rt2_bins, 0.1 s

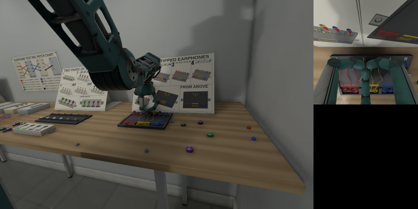R 285 472 20, 2 3 -100, 47 -88 -2, 7, tips 0 -12 136, 10 6 136, -10 6 135. Base. Camera 195 -172 255, 20 93 -30, 97 -24 -10

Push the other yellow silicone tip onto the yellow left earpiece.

0 128 128 128 128 128 128 255 128 128 128 128 128 128 128 128 128 128 128 128
